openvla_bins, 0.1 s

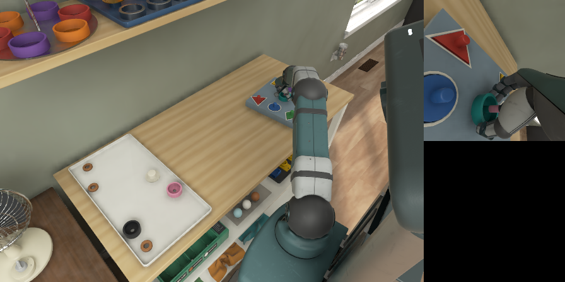R 355 -227 1378, 38 54 75, -34 -68 65, 52, tips 15 13 125, 24 79 126, 6 79 125. Base. Camera 898, -2 -69 -72

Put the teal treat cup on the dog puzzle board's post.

128 128 127 128 128 128 147 128 126 128 128 130 128 128 130 128 128 128 128
